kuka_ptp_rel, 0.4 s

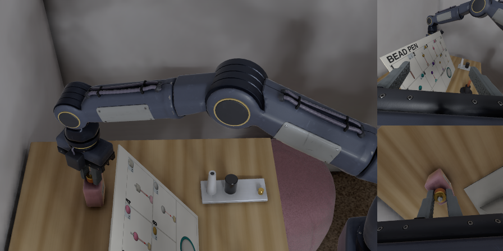R joints 16 66 -16 38 -4 71 -75, 609 -425 86, 1 1 -100, -81 58 0, 21. L joints 17 27 1 118 73 68 34, 408 92 292, 25 -96 -13, -97 -26 0, 110. Torso joints 506. Camera 485 271 1046, -8 -64 -76, -99 12 0

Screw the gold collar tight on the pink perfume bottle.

R: PTP_REL {A1 -1.91, A2 0.21, A3 -5.73, A4 0.83, A5 5.37, A6 -0.81, A7 32.05}
R: GRIP(15.2)
L: PTP_REL {A1 -0.01, A2 -0.05, A3 0.01, A4 0.01, A5 0.00, A6 0.00, A7 0.04}
